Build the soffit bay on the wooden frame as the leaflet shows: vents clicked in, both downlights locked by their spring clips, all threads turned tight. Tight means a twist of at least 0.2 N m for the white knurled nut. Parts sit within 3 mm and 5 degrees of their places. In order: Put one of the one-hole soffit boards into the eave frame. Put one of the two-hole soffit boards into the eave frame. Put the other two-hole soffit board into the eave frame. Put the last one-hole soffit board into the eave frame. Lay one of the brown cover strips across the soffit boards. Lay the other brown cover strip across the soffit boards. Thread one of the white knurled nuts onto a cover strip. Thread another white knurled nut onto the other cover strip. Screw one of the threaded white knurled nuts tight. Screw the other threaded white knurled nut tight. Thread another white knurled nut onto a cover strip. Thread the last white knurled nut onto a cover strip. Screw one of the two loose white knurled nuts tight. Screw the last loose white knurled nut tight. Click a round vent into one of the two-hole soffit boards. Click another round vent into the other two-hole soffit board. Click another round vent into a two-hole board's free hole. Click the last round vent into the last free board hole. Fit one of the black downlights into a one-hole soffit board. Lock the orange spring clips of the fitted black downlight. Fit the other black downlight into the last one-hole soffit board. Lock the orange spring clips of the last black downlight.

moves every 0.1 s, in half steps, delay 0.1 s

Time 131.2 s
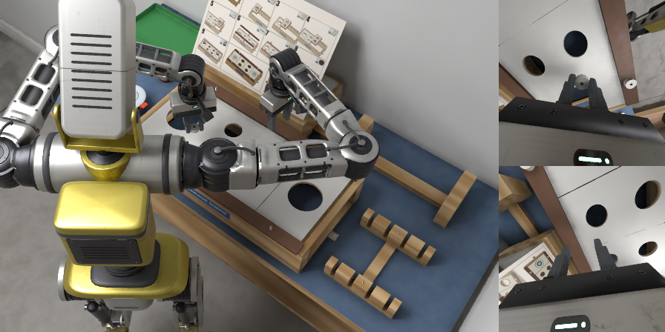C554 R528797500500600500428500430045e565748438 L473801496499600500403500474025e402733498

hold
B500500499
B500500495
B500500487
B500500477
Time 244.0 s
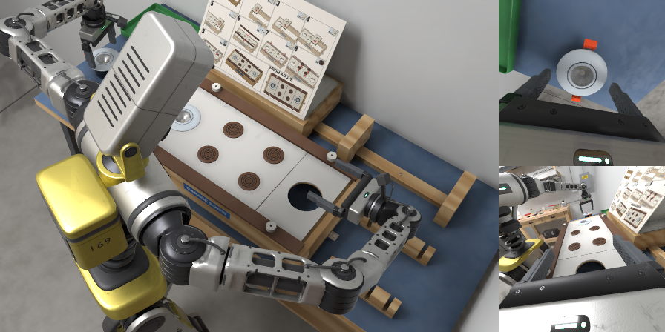C554 R553787450421511560560500580110e550757366 L394822586500600500462500408110e363749523

hold
hold
hold
L502514499
L502530499
R500500500 L501536502
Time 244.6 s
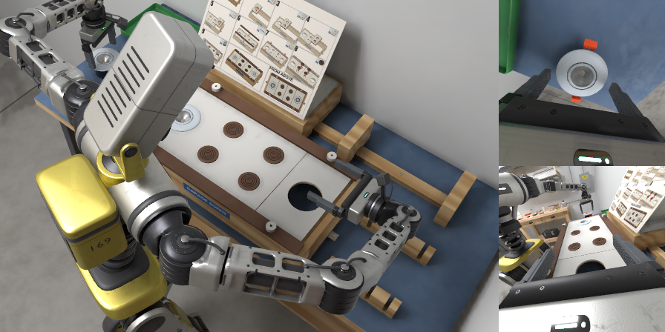C554 R553787450421511560560500580110e550757366 L394824586500600500462500408110e364749524

L498532501
L500520500
L500508500500500500476
hold
L500498500
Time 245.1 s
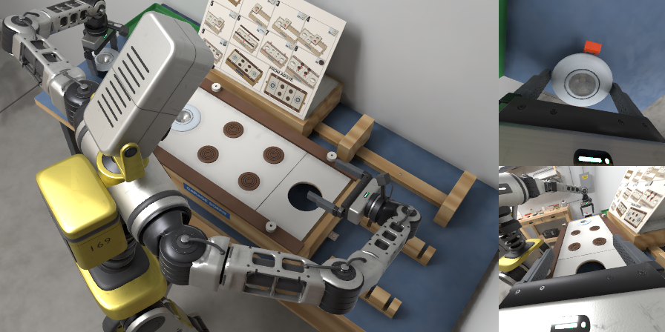C554 R553787450421511560560500580110e550757366 L394830586500600500462500408101e365750525

hold
hold
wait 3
L500478500
L503454497
L519440482500494500500
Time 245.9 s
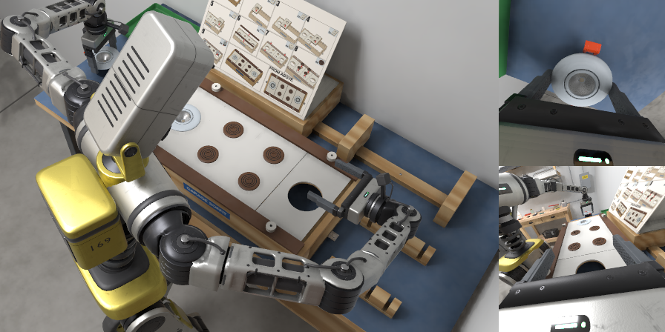C554 R553787450421511560560500580110e550757366 L394825586500600500462500408101e364749524

L538436466500488500500e480500482
L558440450500484500500e481502484
L570448438500480500500e491500488
L575454434500478500500e496500495
L575456434500478500500e501502502
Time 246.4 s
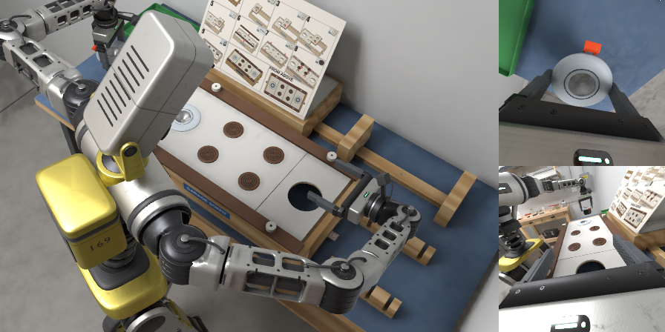C554 R553787450421511560560500580110e550756367 L410810572500600501477501403101e360749520

L575454434497478499500e508502510
L577456433497478499500e515500518
L579460433499476498500e522500524
L580466430500476500500
L581476427498478501500
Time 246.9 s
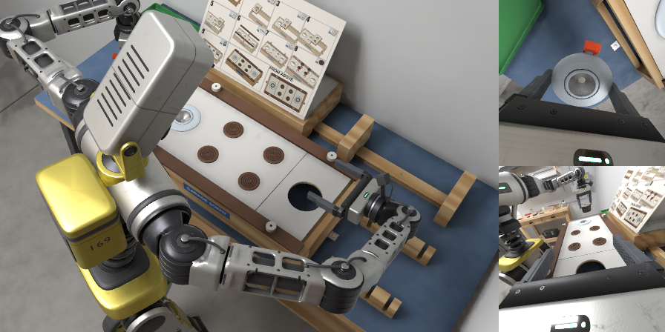C554 R553787450421511560560500580110e550756367 L431799554500600501498501400101e365749525

L581486427498478501500
L582492429499478498500
L583496427499476498500
L583498427500476500500
L584500429500478500500
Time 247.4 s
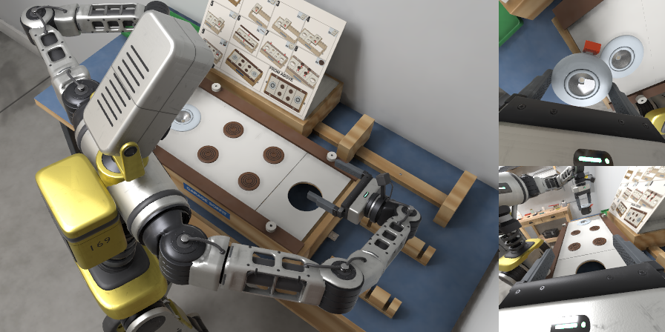C554 R553787450421511560560500580110e550756367 L453797534500600501519501402101e381748536

Re500498500 L582500429499478498500e592492537
L581500427499476498500
L583498427500476500500
L583500427500478500500
L584498429499478498500
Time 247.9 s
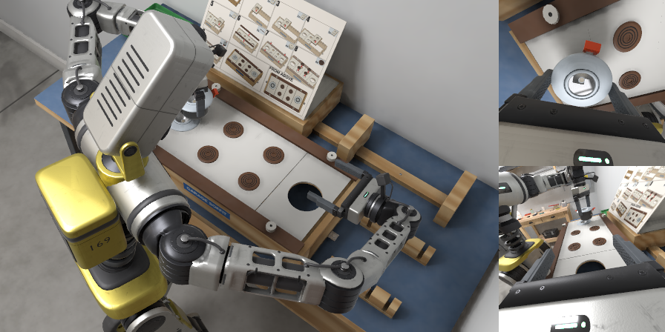C554 R553787450421511560560500580110e550756367 L476797515499600501539501408101e410747544

L582498429499478498500e613492497
L581498427500476500500e613488488
L581500427500476500500e612492478
L583500427499478498500e606494469
L584498429499478498500
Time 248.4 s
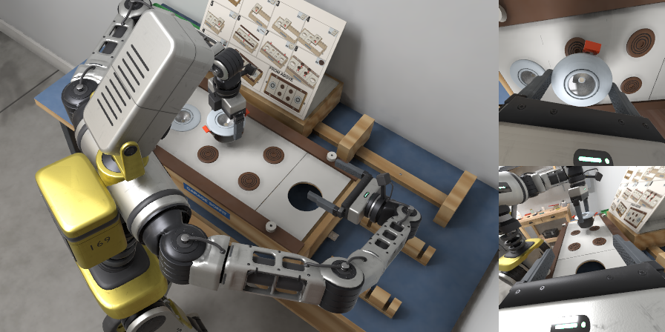C554 R553787450421511560560500580110e550756367 L498798495500600500558501419101e441745539

L584496429499478498500
R498500501500500500493 L581498427499478498500
R488506509 L581500427500478500500
R477514518500500500493 L582500429500478500500
R462520528 L577500433499478498500
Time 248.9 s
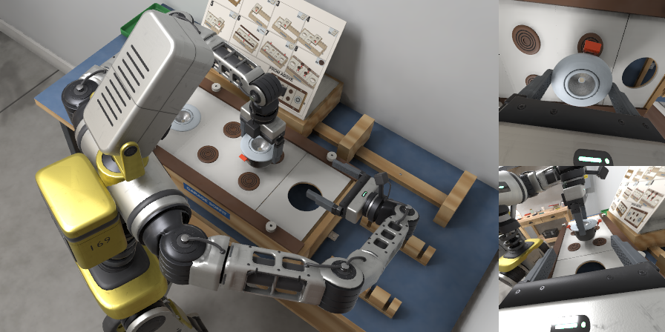C554 R550788452421511560560500580096e550757367 L520798475499600500574501432101e467745523

R453522533 L567502441501482497500
R458518529 L544508464501488497500
R472510522 L520510486
R485504512 L508508499
R491502506 L504506499
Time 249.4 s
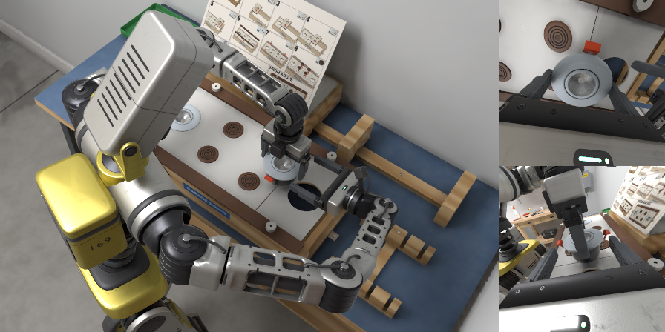C554 R541792458421511560560500580096e550759368 L531800467500600500580500440101e476745513

R496502501 L502504499500498500500
L500502500
hold
hold
R500500500
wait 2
R481506516502500499500 L500514500
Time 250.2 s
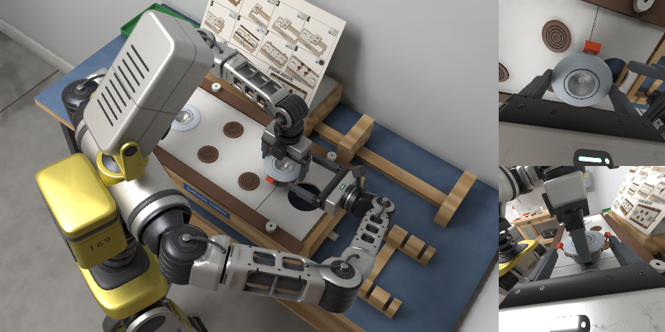C554 R541792459421511560560500580096e550759368 L531800466500600500580500441101e476746513

R460514531 L500528500
R452518536 L500526500
R457520534 L502514499
R473520519 L499506498
R491520506
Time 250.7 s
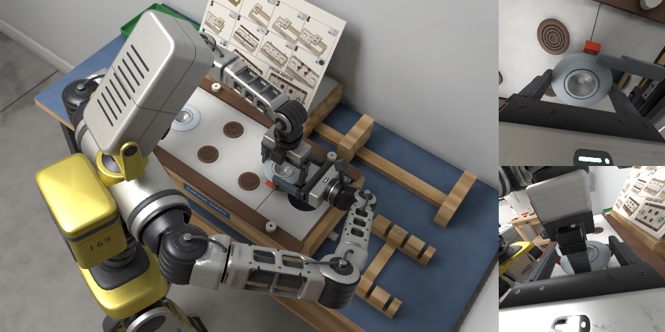C554 R531797466421510560560500580096e550762372 L531805466500600500580500441101e476748513

R500516500
R500510500
R500510500500500500500
R500510500500500500514
R500512500
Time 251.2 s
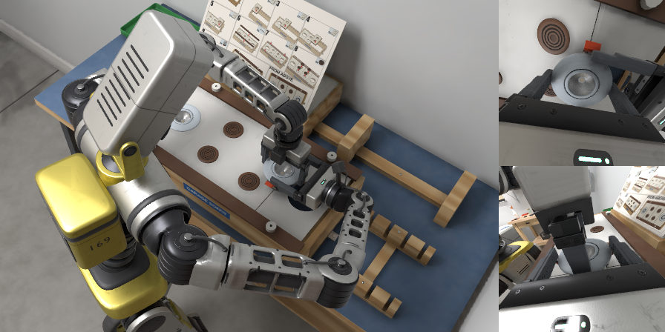C554 R531799466421509560560500580106e550764372 L531805466500600500581500441101e476748513

R500514500
R498516501 L500502500
R495518504
R490520508e501498508
R485524510
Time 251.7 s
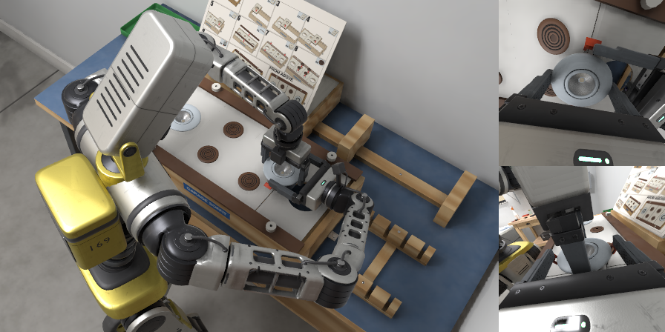C554 R531799466420508560560499580110e550764373 L531805466501600500581500441101e476749513

R480526514
R475528518
R475530518
R475532518
R480530514 L504498494
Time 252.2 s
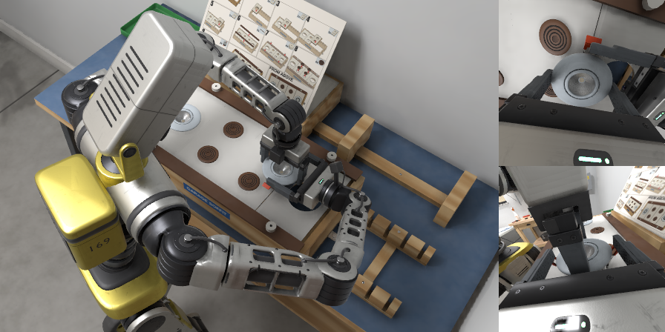C554 R528801469421508560560499580110e550765375 L530805467500600501581500441101e476749514

R489516500 L505494496
R500506496 L505488496
R501504497 L504480499
L502470499
R501508497 L502468499
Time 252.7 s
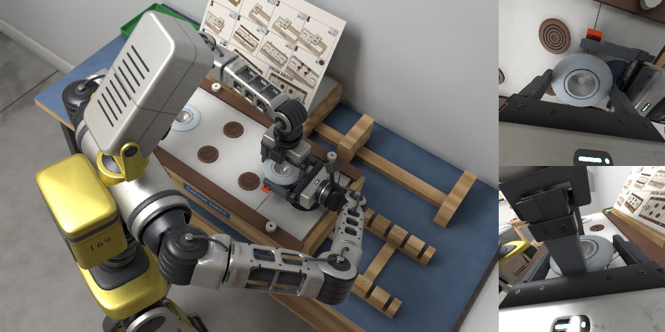C554 R527802469421509560560499580110e550766375 L531803466500600500580500441101e476747513

L502468499
R501510497 L503470501
R500510496497500497500 L501474502
R500512496495500493500 L500474500
R500516496493500494500 L500474500
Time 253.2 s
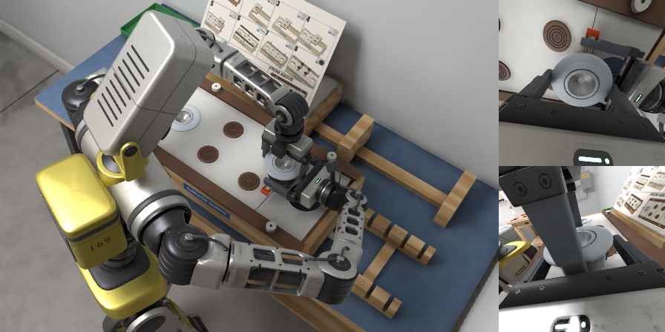C554 R528801469421510560560499580110e550765375 L531798466501600500580500441101e476745513

R500518496493500494500 L500474500
R500520496493500492500 L501474502
L501476502
R500520494494500491500 L501480502
R500520494493500492494 L500484500
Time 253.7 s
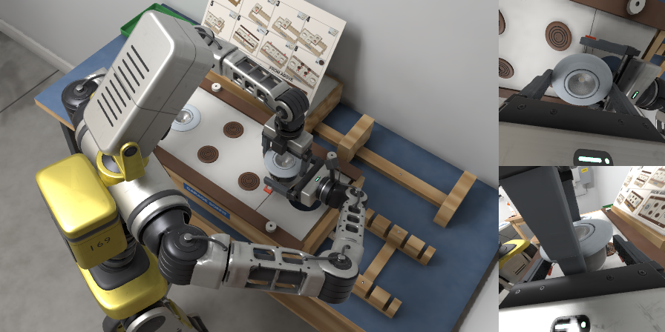C554 R528801469421514560560499580110e550763374 L531795466501600500581499441102e476743513

hold
R501514497 L497490499
hold
R501514497497500497490
L500488500
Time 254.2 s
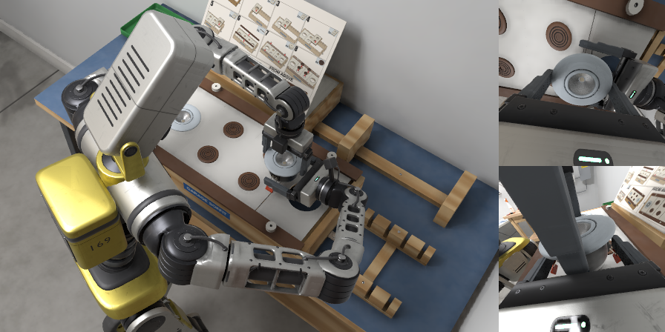C554 R528802469421516559560499580097e550763374 L531794466501600500581499441101e476743513

R501512497497500499490
hold
R501512497496500500490
R501512497495500498490
R501512497497500497490 L498494501
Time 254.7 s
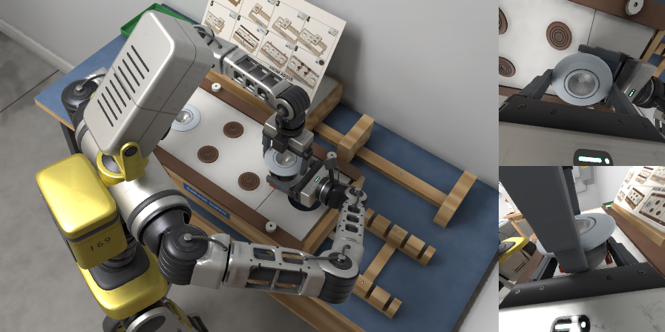C554 R528802469421516559560499580087e550763374 L531794466500600500581499441101e476743513

R501512497497500499490 L498498501
R501512497496502500490 L500502500
L500500500
R501506497497500499500
hold
hold
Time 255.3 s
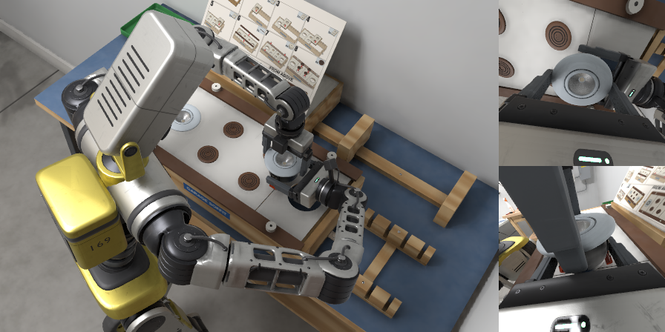C554 R528803469421516559560499580087e550763374 L531794466501600500580499441101e476743513

R513510489495500493500 L510500492499500496500
R528512478493502488500 L523502482498502490500
R538514472492502484500 L532504477497502486500
R545516467491500482500 L537506473496500484500
R547518467490500480500e502474489 L538506472495500483500
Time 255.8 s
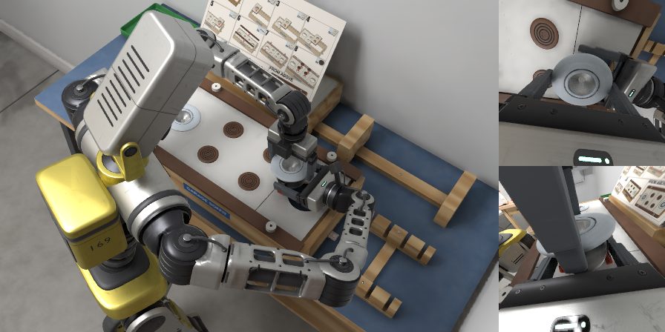C554 R535804464424526559560496580087e550760371 L537796461511599496580489440101e477745511

R545518467491500482500e503478490 L537508473495500483500
R535520474492500486500e502486493 L528510478497500488500
R525524482494502490500 L518514486499500492500
R513524490 L509516494
R504524494 L499516498
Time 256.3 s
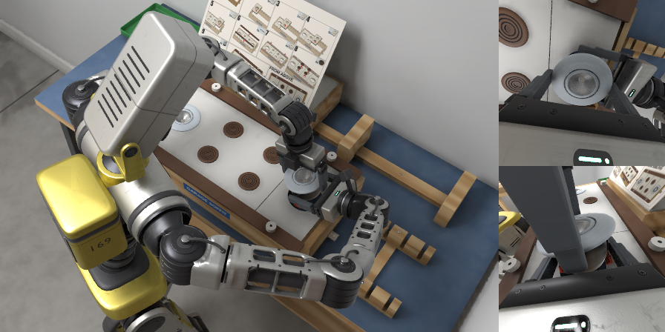C554 R543809458427536558560492580087e551758370 L544800456521597492578479441101e479748509

R496518489497500499500 L493508492
R491514482 L489506487499500503500
R495516487489500504500 L493508494494500507500
R500518494484500508500 L501510502489500511500
R505514502488500507500 L506506509492500507500
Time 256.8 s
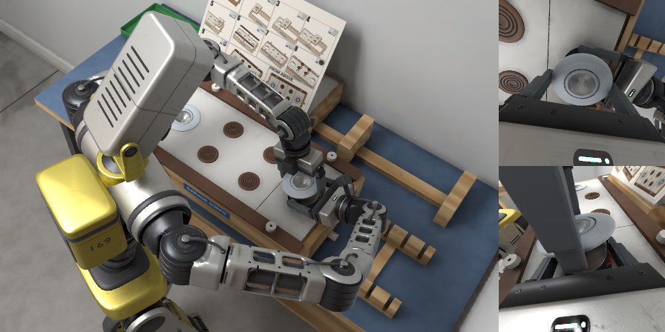C554 R541812457426536557560497580087e551759370 L543803455518598489578479441101e479750509

R508508503 L506500509
R507506502 L504498505
hold
hold
R500500500500500500500
hold
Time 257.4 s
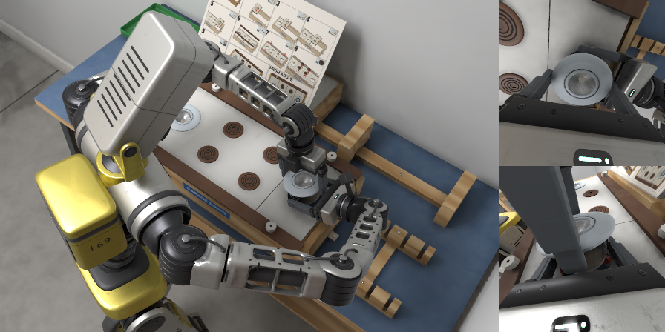C554 R542812458426536556560499580087e551759371 L544803456517598488579479442101e479751509

hold
hold
R500500500500500500510
R500500500500500500508
R502500499500500500513
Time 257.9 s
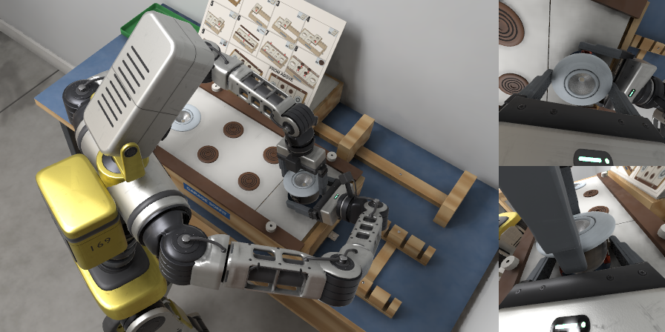C554 R542812458426536556560499580094e551760371 L544803456517598488579480442101e479751509

R505498496 L502506499
R506498493499500498500 L504514499
R507498495 L503516497
R505498496
R513490490 L503500497
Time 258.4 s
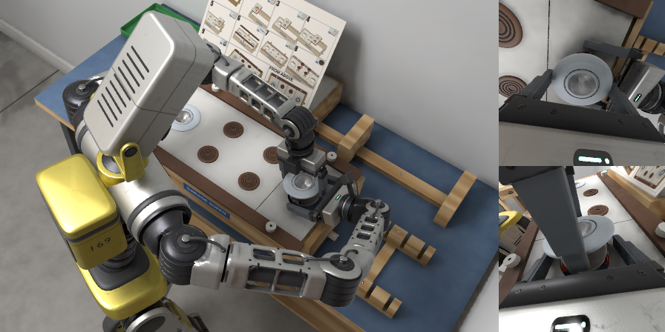C554 R543812457426537556560499580110e551759371 L544805456516598489579480441101e479752508

R526482479
R546470465 L505502496503500507500
R560460455 L508508493507500519500
R556462457 L509516490509500524500
R543472466 L508522493511500523500
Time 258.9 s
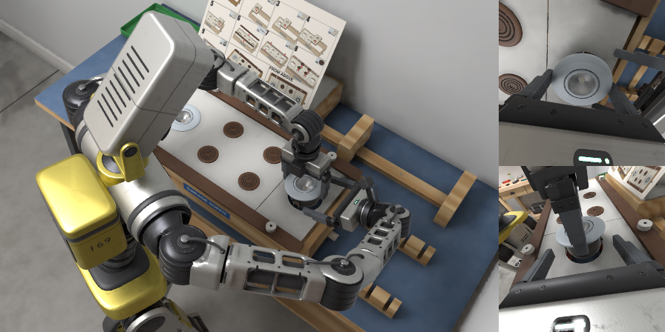C554 R555804448426537556560499580110e551756368 L545807455504600493580493441101e483752500

R523484482 L505526496508500514500
L500524500
L501514502
L498508501
hold
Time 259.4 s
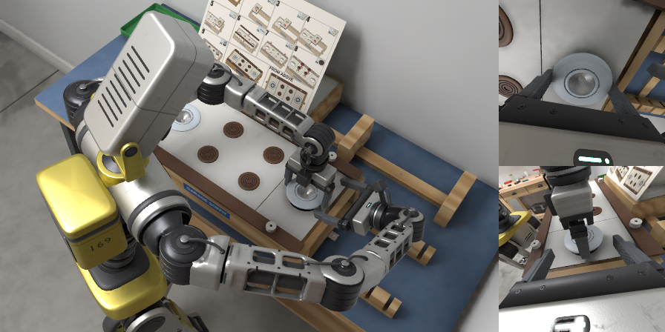C554 R558802446426537556560499580110e551756367 L546814455498600497581500441101e485754494

hold
L500496500
hold
hold
R509488484 L499496498500502500510
R520474464e501482487 L499494498
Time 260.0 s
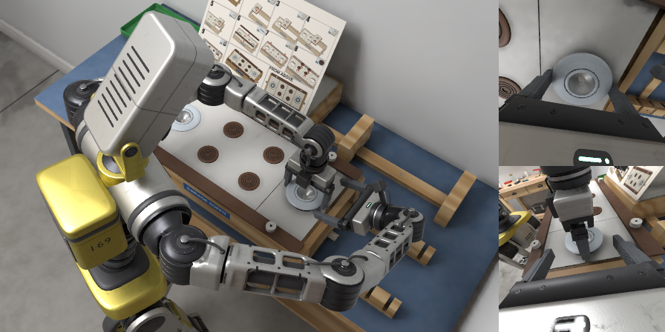C554 R558802445426537556560499580110e551755367 L546815455498600497580500441102e485755494

R532458445 L500494500500500500500
R538450433 L498494501
R535456441 L498480501
R524468458 L498460501
R511482479 L491436510
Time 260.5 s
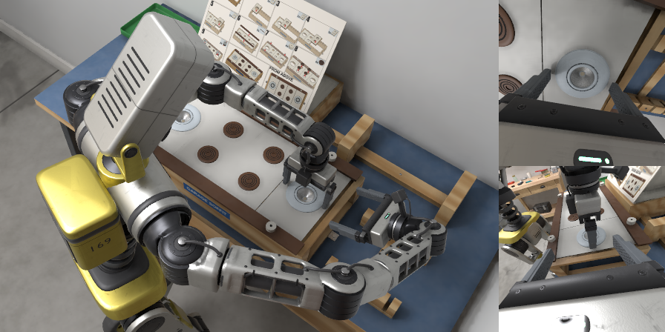C554 R567791431426537556560499580110e550751361 L546811455498600497580500440110e485752495

R503494492 L478422520
L456426535500498500500
L436438546
L427448554
L425450555
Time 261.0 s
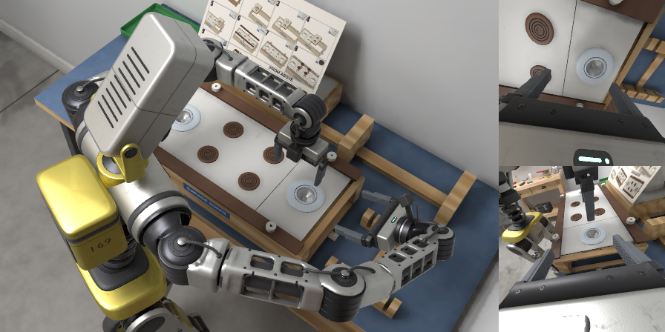C554 R568789429426537556560499580110e550751361 L535792463499600497581499441110e477743511

L427452554
L430456551
L445466541
L463478527
L482488514
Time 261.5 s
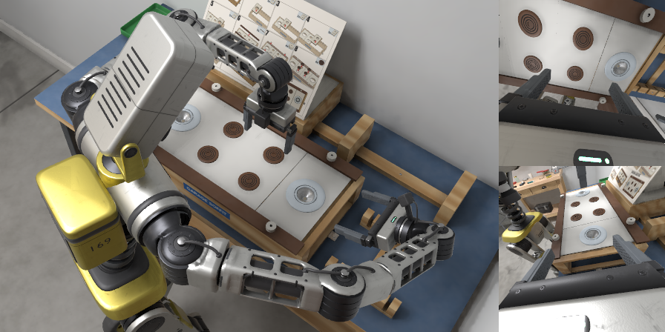C554 R568789429426537556560499580110e550751361 L518781476499600497581499441110e464738525

L491494506
L497498503
L499498503
hold
L500500500
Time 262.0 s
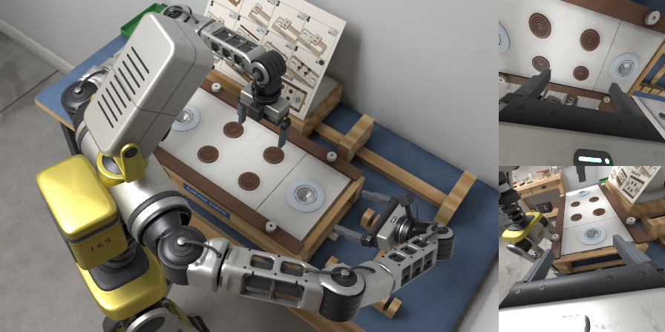C554 R568789429426537556560499580110e550751361 L516780477498600497581500441110e463738525

hold
hold
hold
hold
hold
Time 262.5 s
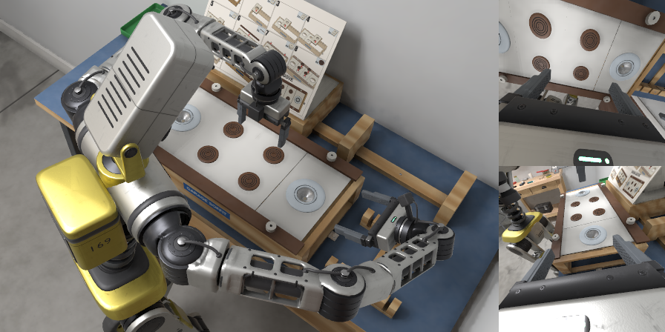C554 R568789429426537556560499580110e550751361 L516780477498600497581500441110e463738525

hold
hold
hold
hold
hold
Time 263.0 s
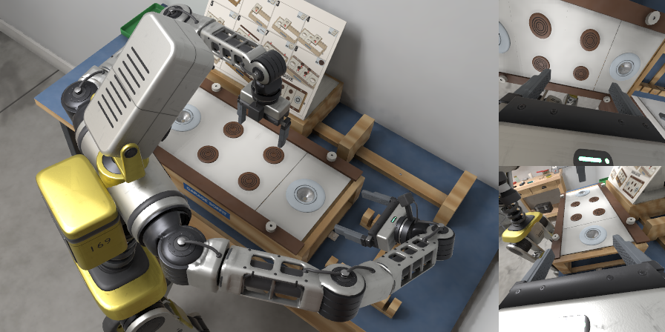C554 R568789429426537556560499580110e550751361 L516780477498600497581500441110e463738525

done
